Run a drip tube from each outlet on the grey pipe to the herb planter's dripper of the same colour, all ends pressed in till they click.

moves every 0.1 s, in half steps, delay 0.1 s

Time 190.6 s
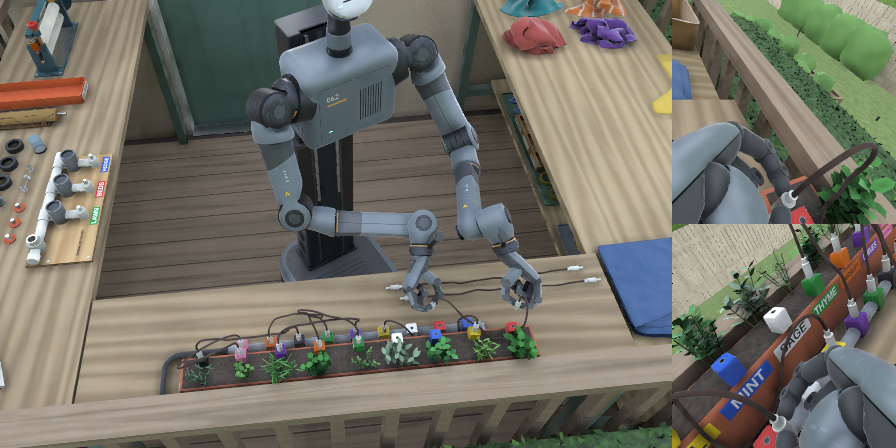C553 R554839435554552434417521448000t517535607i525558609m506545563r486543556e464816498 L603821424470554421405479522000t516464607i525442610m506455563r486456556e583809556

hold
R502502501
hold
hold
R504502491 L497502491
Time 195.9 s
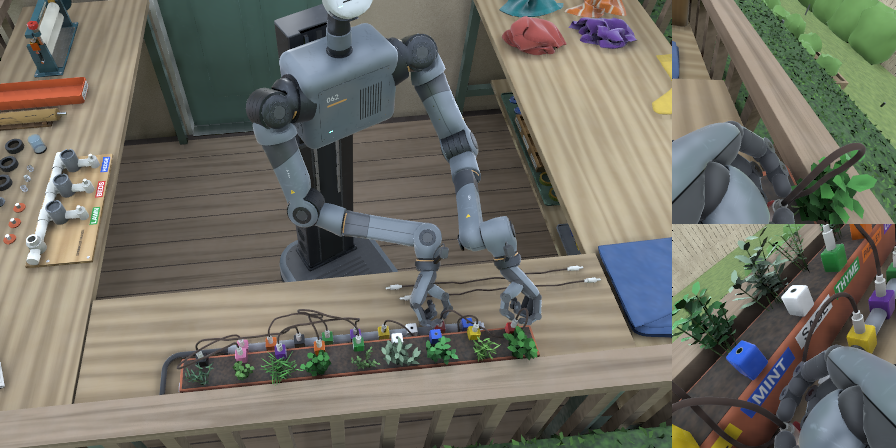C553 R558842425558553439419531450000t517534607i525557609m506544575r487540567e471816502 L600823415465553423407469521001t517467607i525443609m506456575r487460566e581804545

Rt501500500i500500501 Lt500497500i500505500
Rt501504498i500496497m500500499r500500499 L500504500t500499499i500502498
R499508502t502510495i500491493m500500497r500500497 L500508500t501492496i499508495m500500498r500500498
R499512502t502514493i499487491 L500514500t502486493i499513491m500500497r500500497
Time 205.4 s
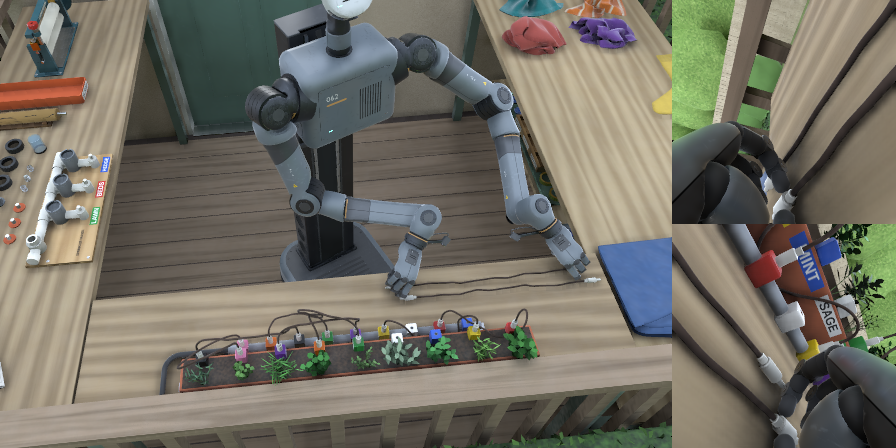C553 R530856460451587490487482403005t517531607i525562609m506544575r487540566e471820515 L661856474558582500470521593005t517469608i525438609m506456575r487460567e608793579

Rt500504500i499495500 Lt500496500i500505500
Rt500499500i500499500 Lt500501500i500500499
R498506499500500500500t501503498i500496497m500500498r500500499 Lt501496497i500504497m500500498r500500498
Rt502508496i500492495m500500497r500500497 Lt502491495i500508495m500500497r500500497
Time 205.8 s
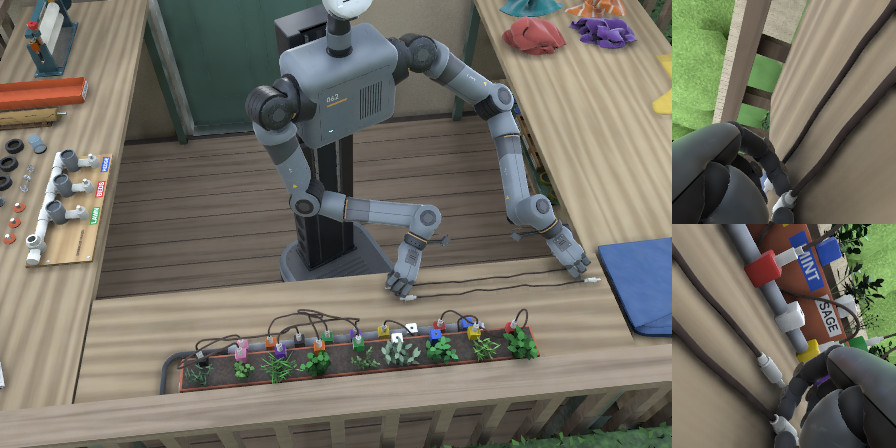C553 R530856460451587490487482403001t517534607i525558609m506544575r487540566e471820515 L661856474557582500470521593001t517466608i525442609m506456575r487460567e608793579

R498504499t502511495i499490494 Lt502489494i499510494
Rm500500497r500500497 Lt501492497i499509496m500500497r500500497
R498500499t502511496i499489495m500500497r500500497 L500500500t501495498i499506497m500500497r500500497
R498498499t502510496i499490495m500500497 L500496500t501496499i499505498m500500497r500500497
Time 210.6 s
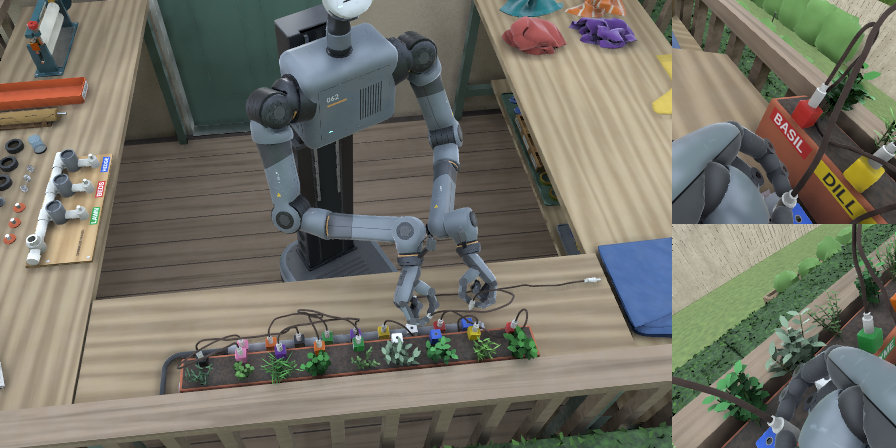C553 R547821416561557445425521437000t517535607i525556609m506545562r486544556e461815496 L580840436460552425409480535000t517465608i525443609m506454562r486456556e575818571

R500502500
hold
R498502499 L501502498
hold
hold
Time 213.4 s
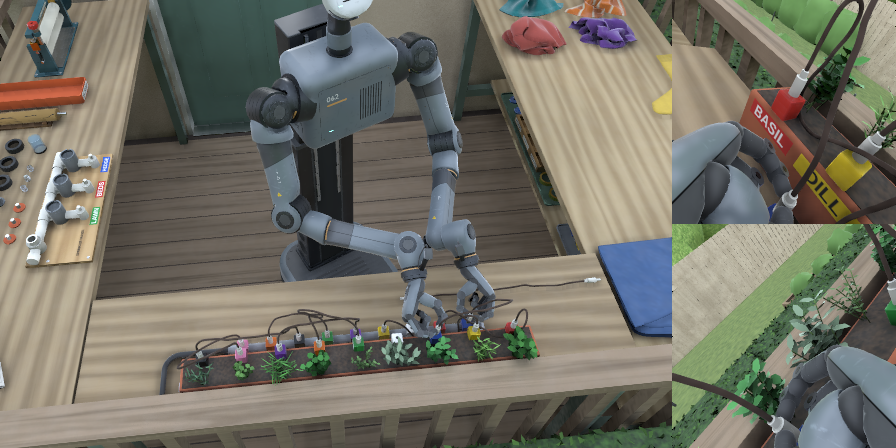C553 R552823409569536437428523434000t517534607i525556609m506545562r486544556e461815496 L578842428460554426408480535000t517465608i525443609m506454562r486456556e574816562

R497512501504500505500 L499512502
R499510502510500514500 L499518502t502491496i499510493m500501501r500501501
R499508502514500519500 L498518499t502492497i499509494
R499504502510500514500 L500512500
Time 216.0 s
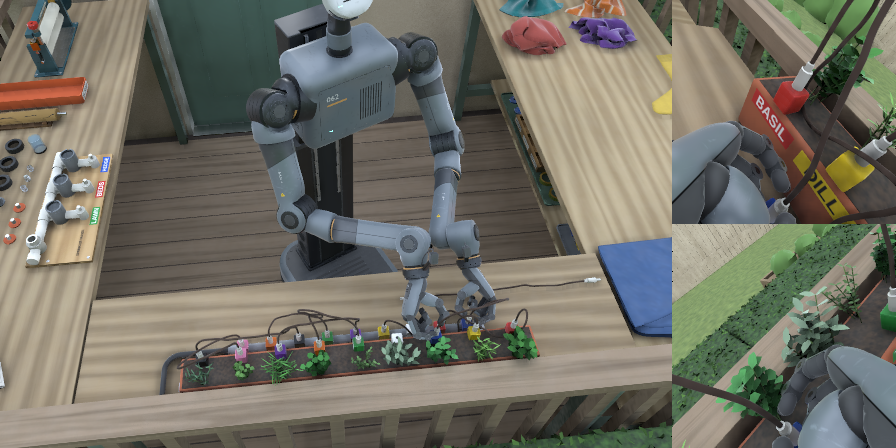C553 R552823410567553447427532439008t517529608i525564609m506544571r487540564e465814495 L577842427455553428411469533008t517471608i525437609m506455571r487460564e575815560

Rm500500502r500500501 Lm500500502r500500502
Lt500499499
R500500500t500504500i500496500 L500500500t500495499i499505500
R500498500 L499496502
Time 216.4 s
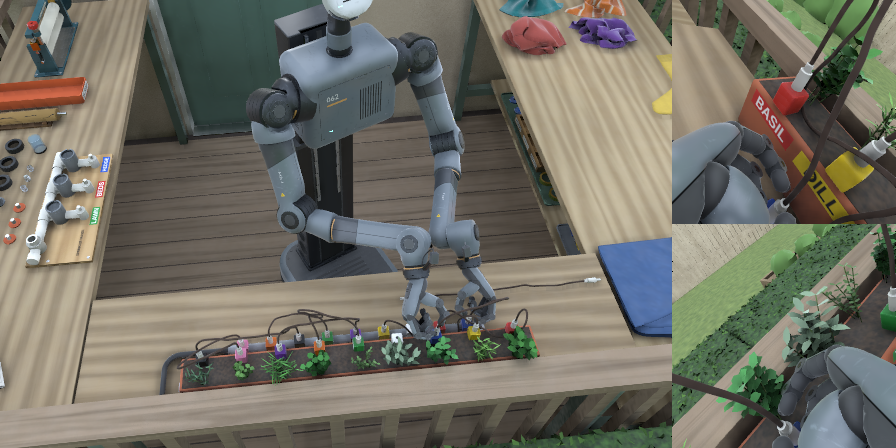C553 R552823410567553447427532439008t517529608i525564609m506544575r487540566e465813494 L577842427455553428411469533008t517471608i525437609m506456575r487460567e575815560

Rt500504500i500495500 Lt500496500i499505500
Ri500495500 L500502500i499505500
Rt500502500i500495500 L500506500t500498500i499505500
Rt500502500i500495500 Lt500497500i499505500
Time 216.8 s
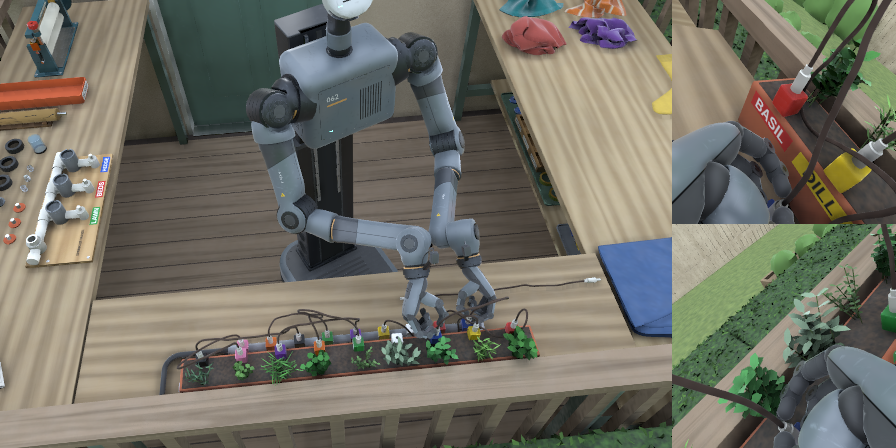C553 R552822410567553447427532439001t517533608i525558609m506544575r487540566e465813494 L577842428455553428411469533000t517466608i525443609m506456575r487460567e575815560

Rt500503500i500495500 Lt500501500i500501500
Rt500499500i500499500 Lt501495497i500505496m500500499r500500499
R500506500t501505497i500495497m500500498r500500499 L500506500t502488494i499512492m500500497r500500497
R500512500t502512494i499489493m500500497r500500497 L500512500t503484492i499515490
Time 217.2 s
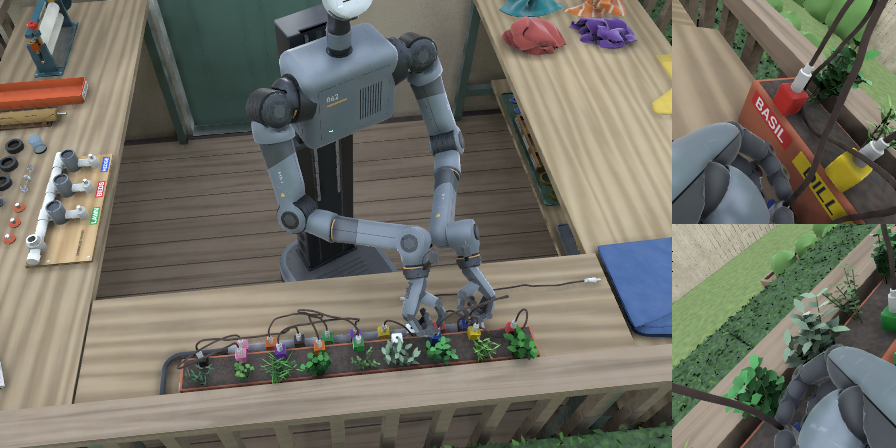C553 R552822410567553447427532439000t517535608i525554609m506544575r487540566e465813494 L577842428455553428411469533000t517466607i525446609m506456575r487460567e575815560

R499516502t503516492i499486491m500500497 L502518501t502487494i499512493m500500497r500500497
R497524501m500500497r500500497 L503526502t502486493i499513491m500500497r500500497
R496534499m500500497r500500497 L506536502t503485493i499514491m500500497r500500497
R496546499i499486490m500500497r500500497 L508548503m500500497r500500497
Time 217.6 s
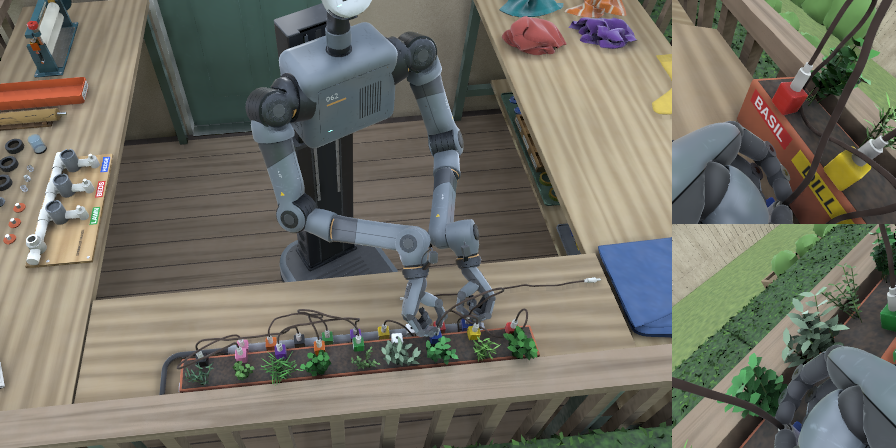C553 R552823410567551447428532439000t517535607i525554609m506544572r487540563e465814495 L577842428454552428411469534000t517465607i524447609m506456571r487460563e574815560

R494550498m500500497r500500497 L508550503m500500497r500500497
L508548503
Rt503516492m500500497r500501497 Lm500500497r500499498e502502504
hold
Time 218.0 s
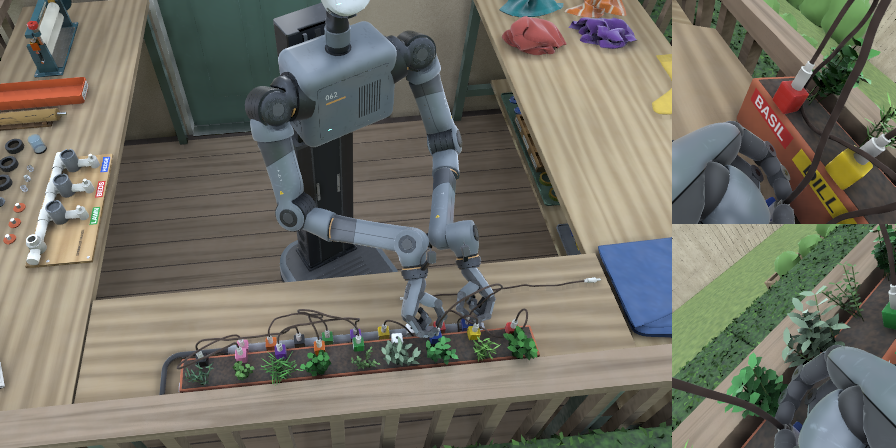C553 R552823410568550446428531438000t517535608i525554609m506544568r487540560e465814495 L577843428454551427411470535000t519465606i524447609m506456567r487460559e574815560

Rm500500497
Rm500500497r500501499 Lm500499498r500499498
hold
Rt502515492i499486491m500501499r500501499
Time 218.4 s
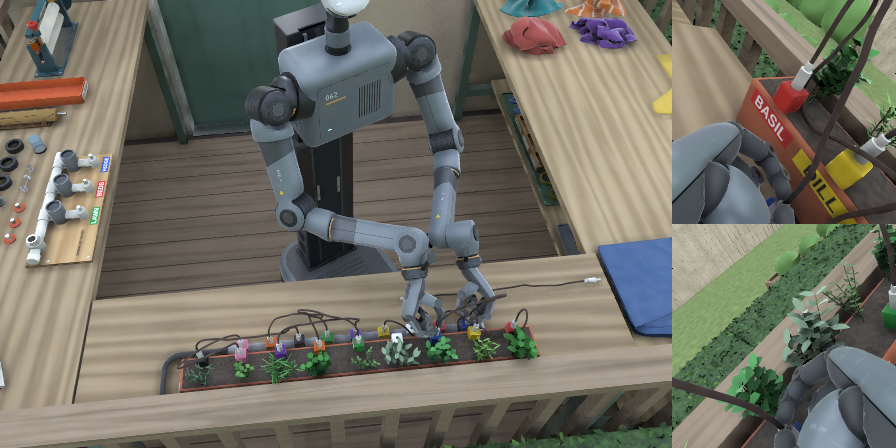C553 R552823410568550446428531438000t517535608i525554609m506544565r487541557e465814495 L577843428454551427411470535000t519465606i524447609m506456565r487458558e575815560

R496538499t502512494i499489493r500501499 L506536502t500489496i499510493r500499500
R498524499t501509496i499492495e495502497 L504524501t500491497i500508495r500499500
R498514499t501508497i499493496 L503514499t500493498i500507496
R498506499t501507498i500494497 L501506498t500494499i500505497
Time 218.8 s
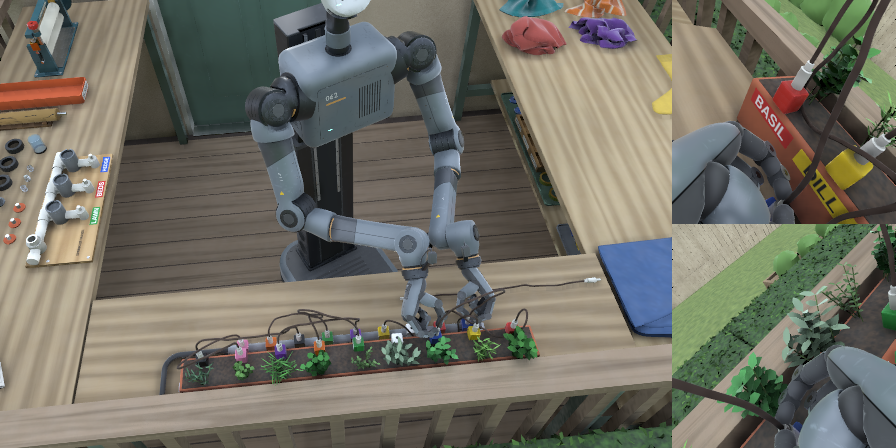C553 R552823410568551447428532438000t517535608i525554609m506545563r486543556e465814494 L577843428454552428411469534000t519465606i524447609m506455564r486457556e575815560

R498502499t501506498i500495497 L500502500t500495499
R500500500t501505498 L498500499t500495499i500504498
R500498500t501504498i500496498r500500501 L498498499
R500496500m500499502r500500502 L500496500500500500500t500496499m500500501r500501501
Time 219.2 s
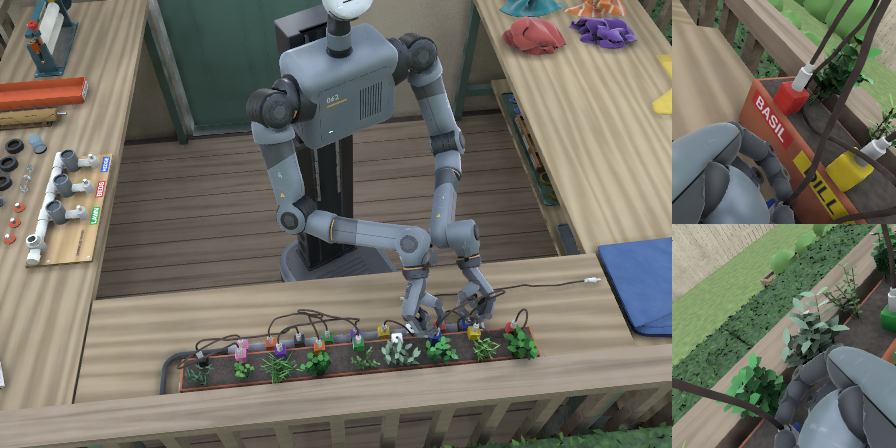C553 R552823410567553448427532439000t517535608i525554609m506545563r486543556e465814494 L577842427455553428411469533000t518465607i524447609m506455564r486457556e575815560

R500496500r500499502 L500496500t501497499i500503498m500501502r500501502
Rm500499503r500499502 Lt501497499m500501503r500501503
Ri500497498 Lm500501503r500501503
Rt501503499m500500502r500500502 Lm500500503
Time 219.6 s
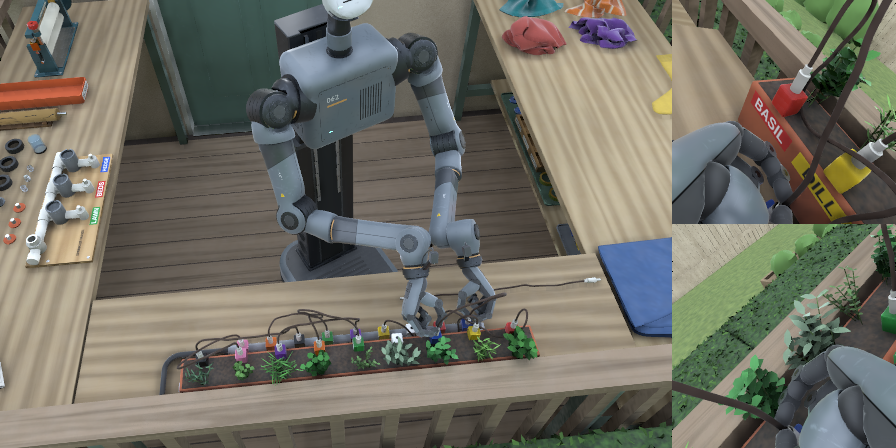C553 R552822410567553447427532439000t517536608i524553609m506544566r487542558e465813494 L577841427455553428411469533000t517464607i524447609m506456565r487458558e575815560

hold
Rm500500501 Lr500500501
hold
hold
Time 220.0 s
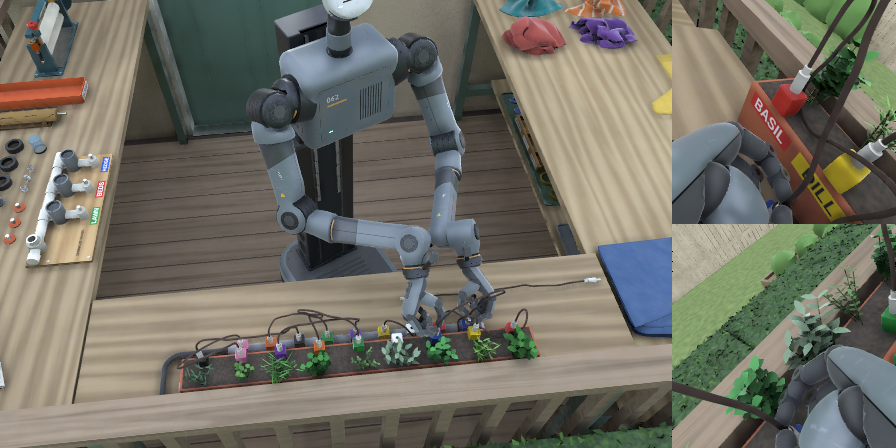C553 R552822410567553447427532439000t516536608i524553609m506544568r487542560e465813494 L577841427455553428411469533000t517464607i524447609m506456568r487459561e575815560

R497502501m500500501r500499501
R496502502t501501499i500500499m500500502r500499502 L501500503t501499499i500500499m500500501r500500501
R495502504t501497500i501506500m500500505r500499504 L502500504t501503500i501494500m500501504r500501504
R494502506t501494500i501509500m500500506r500499505 L503500507t501506500i501490500m500500506r500501505
R489502510t501494500i501509500m500500505 L507498512t501506500m500500505r500501505
R485502512t500496500r500500503 L510498518t500504500
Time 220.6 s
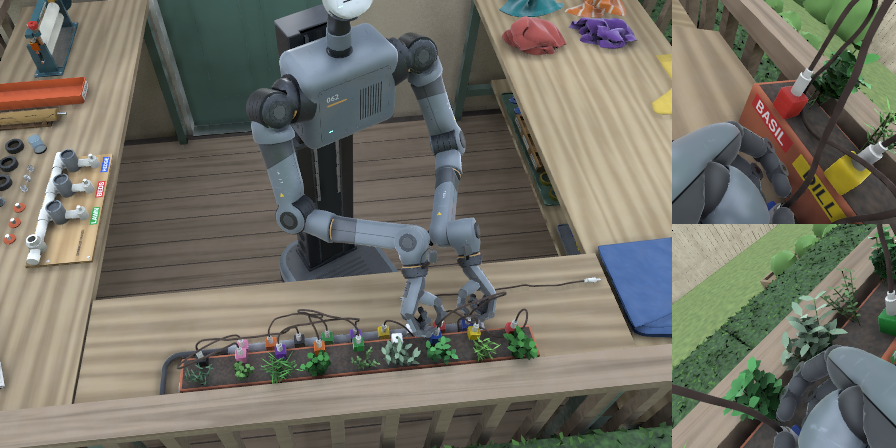C553 R551822410567553447427532439003t517532608i525560609m506544573r487540565e464814494 L577841428455553428411469533003t517468607i525440609m506456573r487460565e576815561

R484502513r500500501 L514496526i500498500r500500501
R486502515 L518494535
R485504519 L517492547
R485504523501498503500 L517496559501502498500e522502555
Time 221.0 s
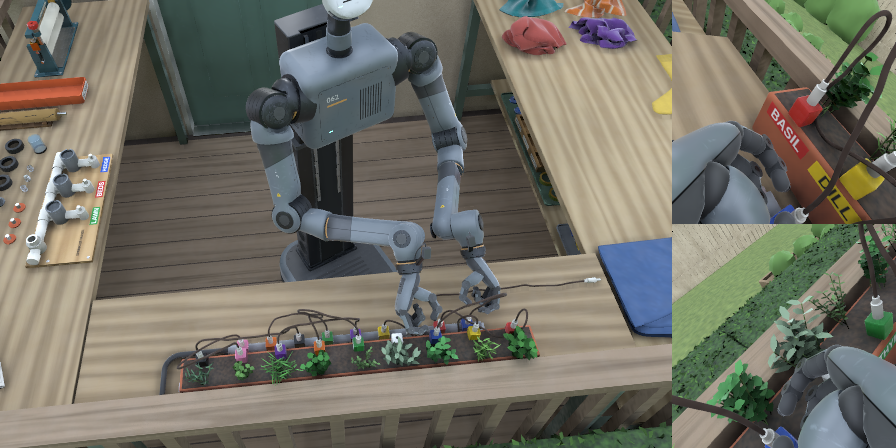C553 R548822413567553447427532439008t517529607i525564609m506544575r487540567e461816497 L581839434455553428411469533008t517471607i525437609m506456575r487460567e578816566

R487504527503494514500 L521498564508506488500e535494556
R489504528506490528500 L529500562514512475500e545484548
R490504530507488533500 L547500549517516470500e554474535
R491504532507486533500 L564500534517518470500e558464521
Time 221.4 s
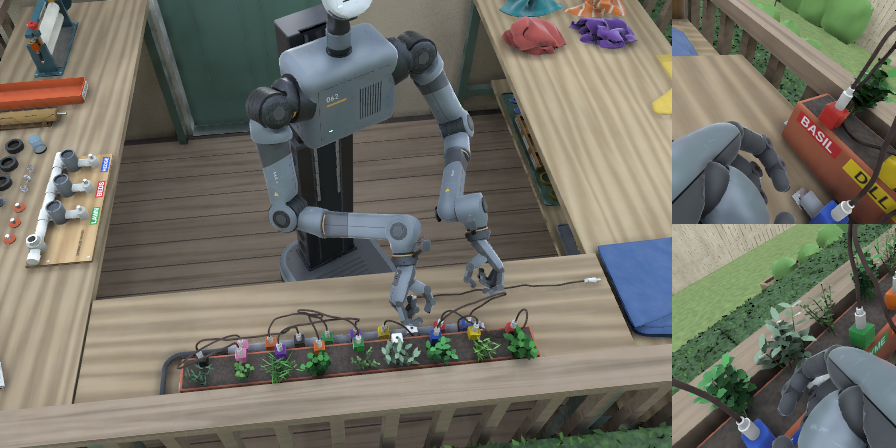C553 R544822419562563452427524436008t517529607i525564609m506544575r487540567e459816498 L586838448458563435410477537008t517471607i525437609m506456575r487460567e584815577

R493506536509486534500 L574498522517516470500e557460508
R492506538509486534500 L576500516517516470500e552458501
R493508541510486533500 L576500511517516470500e548456496
R494508539508486532500 L577500510516516468500
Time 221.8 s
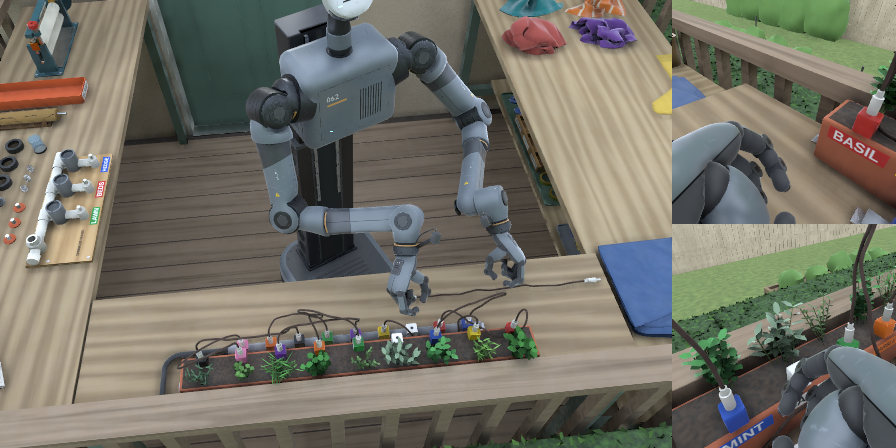C553 R542824428548579463430510429008t517529607i525564609m506544575r487540567e459815496 L602838453466579448412492546008t517471607i525437609m506456575r487460567e596807580

R495508540507486533500 L576500509516516468500
R495510540509488534500e510492488 L576500509517516470500
R497514541509488534500 L577498510517516470500
R497514538509486534500 L574500510517514470500
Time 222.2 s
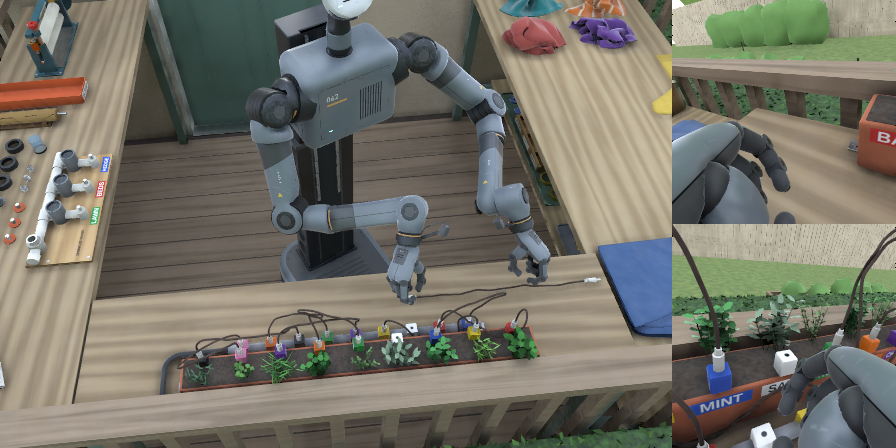C553 R541826437531591472436498423008t517529607i525564609m506544575r487540567e461814494 L619838456480590462418505556008t517471607i525437609m506456575r487460567e604798579

R497518538509486534500 L574500510517514470500
R496520536507486533500 L574502510517516470500
R498526532508486532500e521506516 L576500509516516468500e523464491
R500530529510486533500e533516541 L574502510516516468500
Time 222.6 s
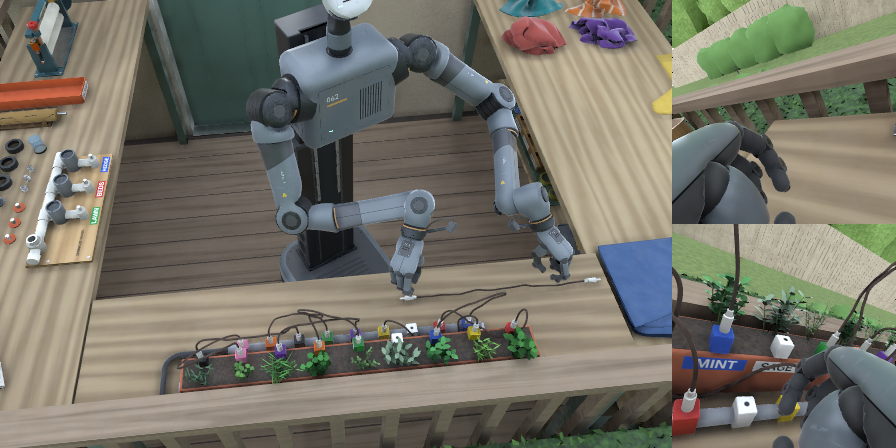C553 R539830445510597479447487416008t517529607i525564609m506544575r487540567e464813493 L636838458498597475427515567008t517471607i525437609m506456575r487460567e609791577

R502534523509486534500e535514545 L574502510515516469500
R502534518507486533500e531508532 L573502512517516470500
R502534511507488533500e529502521 L574502510517516470500
R503532507507488533500e527498513 L571504508515516469500
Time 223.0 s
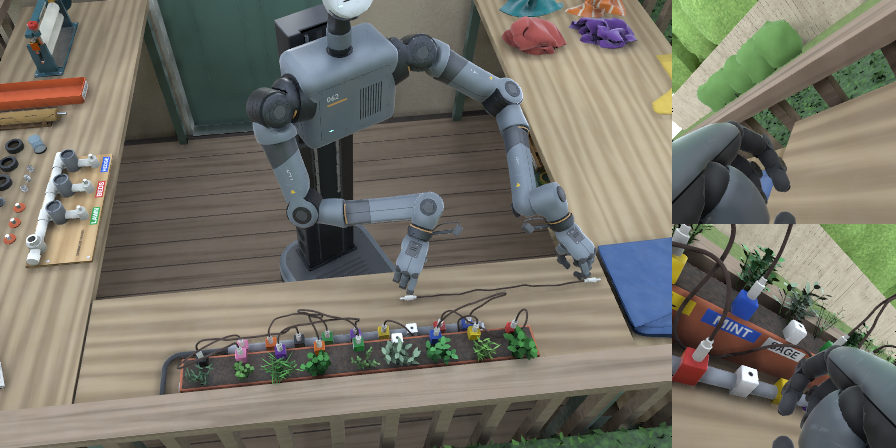C553 R539837450487598485460481410008t517529607i525564609m506544575r487540567e470816501 L653838461518598487440521577008t517471607i525437609m506456575r487460567e612785575

R502530504507486533500e527494510 L566510509515516469500
R503530502507486533500e524494506 L558516509517516470500
R505526503508486532500e527492503 L546522506515516469500
R503524502508486532500e525490502 L533530505515516469500
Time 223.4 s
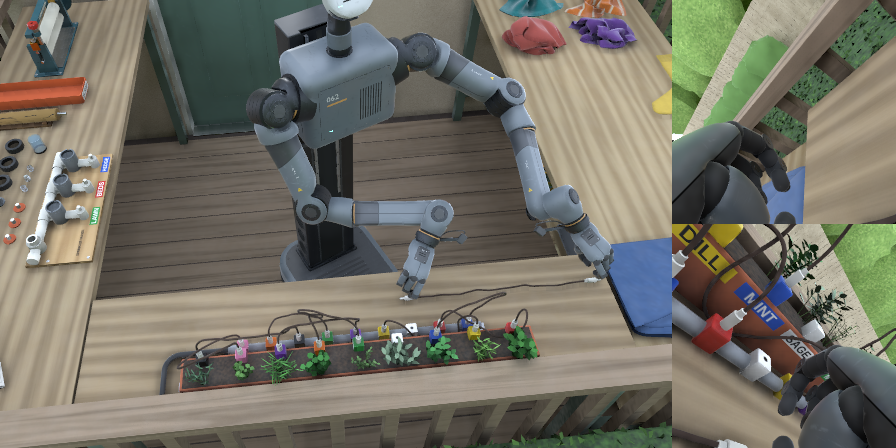C553 R539843451464593489474478406008t517529607i525564609m506544575r487540567e476815503 L667840463538592495455523586008t517471607i525437609m506456575r487460567e613782571

R503520499508486532500e526488500 L515532503517516470500
R503516499506488530500e524488499 L504528501516514472500
R502510501504492519500 L498518499509508482500
hold
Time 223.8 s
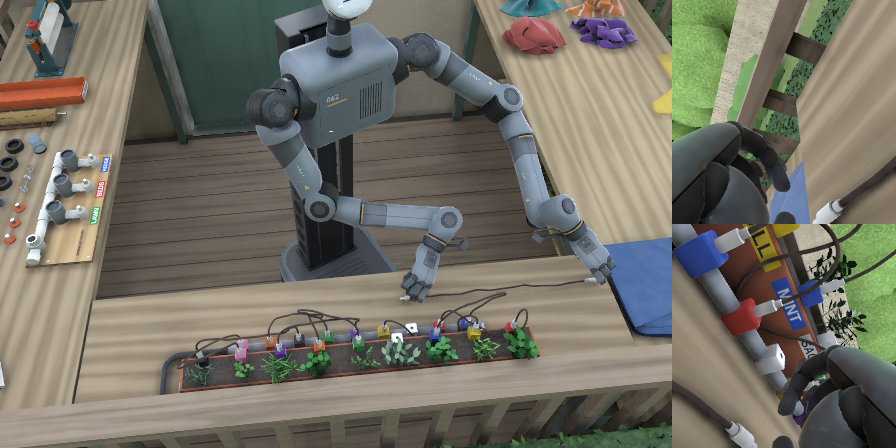C553 R539846451445583489488479403008t517529607i525564609m506544575r487540567e482812504 L671846463556583500470521593008t517471607i525437609m506456575r487460567e611785568

hold
hold
hold
hold
R503516499t500502500i500499500e501498496 L500516500t500498500i500501500
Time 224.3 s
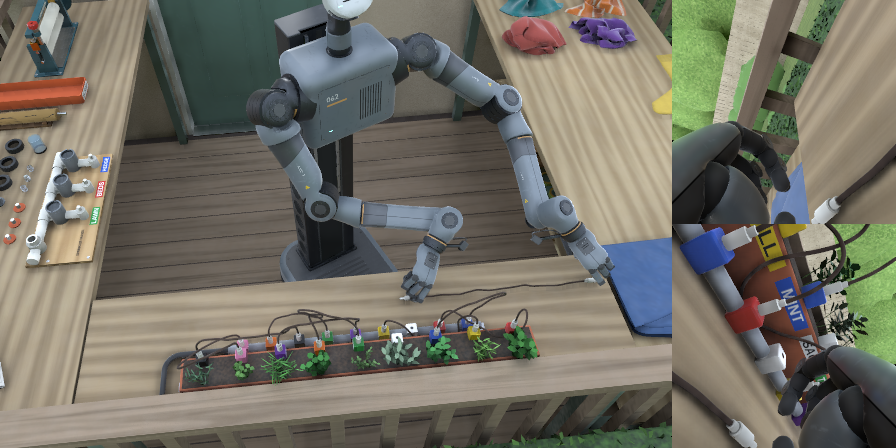C553 R539846451444582489489480403008t517529607i525564609m506544575r487540567e482812503 L671846464557582500470521593008t517471607i525437609m506456575r487460567e611785568

R503528499t501506498i500495498m500500498r500500499e500494488 L497528501t501494498i500505498m500500498r500500498
R501534498t500502499i500499499m500500499r500501500e500494486 L497534501t500498499i500502499m500500501r500500499
R500534500500502500500t501506498i500495498m500500498r500500498e500494486 L498532499t501494498i500505498m500500498r500500498
R500528500t499498501i500501501m500500501r500500501 L498530499500502500500t499502501i500498501m500500501r500500501
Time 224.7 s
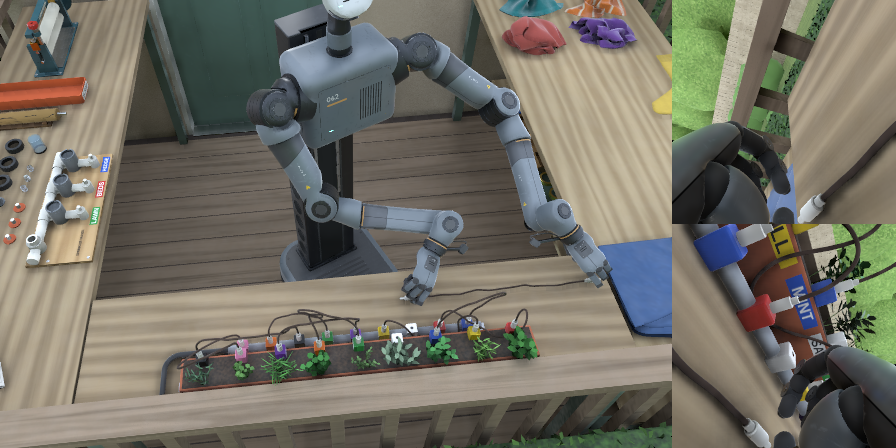C553 R539850451444582489489479403003t518533606i525561608m506544574r487540566e482811502 L671850464557582500470520593003t518467606i525440608m506456574r487460566e609787567

R500524500 L499526502
R500520500 L499520502
R499516502i500501501e501496496 L500514500
Re500496493 L498508499
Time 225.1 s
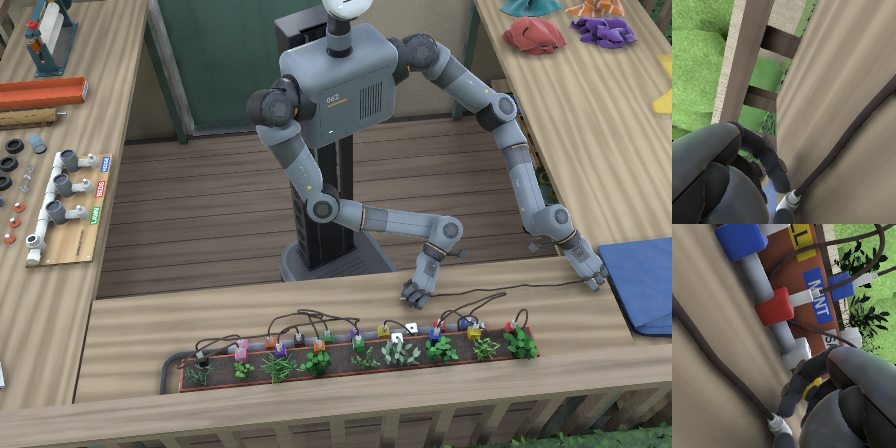C553 R539855451444582490488479403004t517532607i525561608m506544575r487540567e483811501 L670856464557582500471520593005t517468607i525438608m506456575r487460566e607790565

L498504499
Rt501498501
Lt501501501
R498504499500502500500t501502501i500497500 Lt501497501i500502501
Rt501504501i500495500 L503504499t501495500i500504500
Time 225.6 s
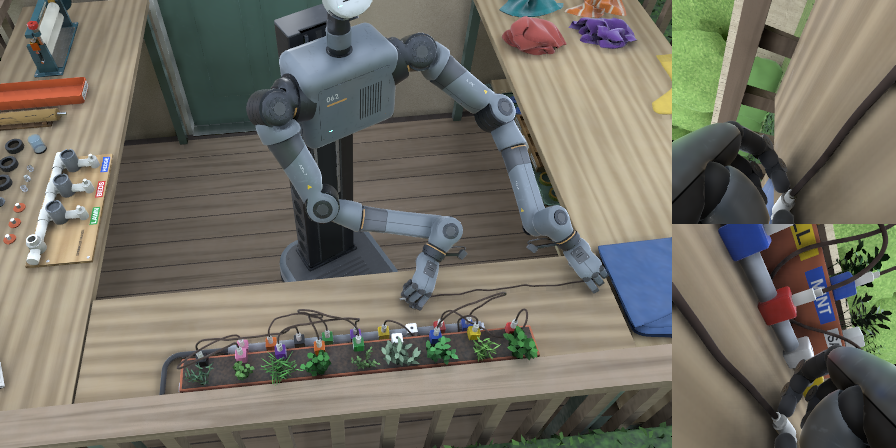C553 R540856451444582489488479403004t517532607i525562609m506544575r487540567e482810500 L670856464557582500471521593005t517469607i525438609m506456575r487460566e607791565

R497506498 L504504501t500496500i499505500
R497506498t500499500i500499500 Lt500497500i500505500
Rt501503498i500496498m500500499r500500499 Lt501498499i500504498m500500499
Rt501507496i499492495m500500497r500500497 Lt501493496i499507495m500500497r500500497
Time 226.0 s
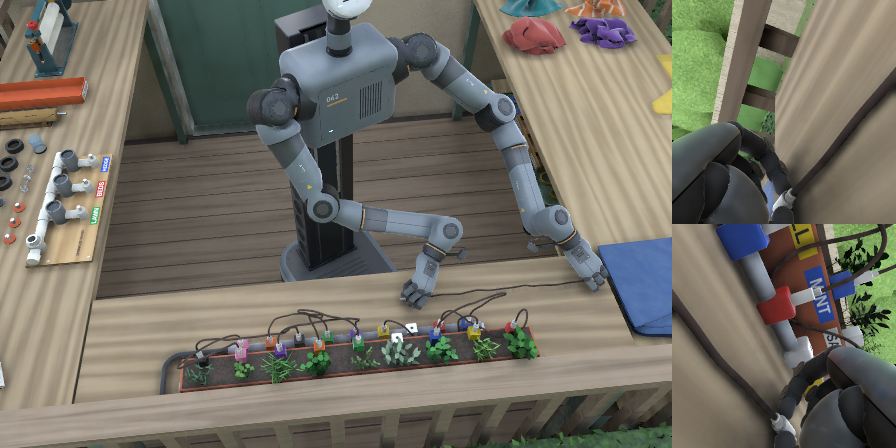C553 R539856451444582490487479403001t517534608i525559609m506544575r487540567e483810500 L671856464557582500471521593000t517466608i525441609m506456575r487460566e607790565

Rt502511495i499490494 Lt502489494i499510493
Rm500500497r500500497 Lt501494497i499507496m500500497r500500497
Rt502511496i499489495m500500497r500500497 Lt502497499i500504498m500500497r500500497
R497500501i499489494m500500497r500500497 L501500498t502498499m500500497r500500497
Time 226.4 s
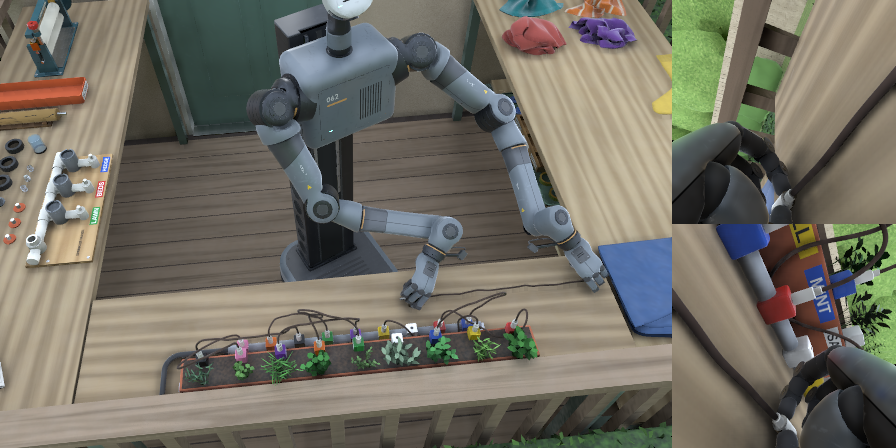C553 R539856451444582490487479403000t516535606i525558608m506544572r487540564e482810500 L671856464557582500471521593000t516465606i525442609m506456572r487460564e607791565

R497498501m500500497r500500497 L501496498m500500497r500500497
R498494499t503508497i499490494m500500497r500500497 L500492500t501495499i500505498m500500497r500500497
R500490500t503504498i500494496m500500497 L500490500
R500488500t503503499i500495497m500500497r500501497 L500490500m500500497r500499498
